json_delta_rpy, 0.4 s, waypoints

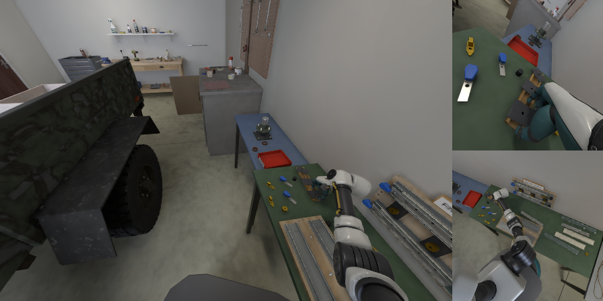R 621 -351 30, 0 0 -100, 96 28 0, 37, tips 15 11 125, 15 83 126, 6 44 74, -10 40 66, -22 39 59. Base. Camera 76 13 698, 75 16 -64, 20 -98 0

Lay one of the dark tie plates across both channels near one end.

{"arm": {"position": {"x": 0.3, "y": 1.1, "z": -11.8}, "rotation": {"roll": 0.0, "pitch": -0.1, "yaw": 0.0}, "thumb": {"thumb_x": 0.0, "thumb_y": -0.1, "thumb_z": 0.0}, "index": {"index_x": 0.0, "index_y": 0.2, "index_z": 0.0}, "middle": {"middle_x": 0.0, "middle_y": 0.0, "middle_z": -0.1}, "ring": {"ring_x": -0.1, "ring_y": 0.2, "ring_z": -0.3}, "little": {"little_x": 0.2, "little_y": 0.0, "little_z": -0.2}}, "base": {"forward": 0.1, "left": 0.0, "turn_left": 0.0}}
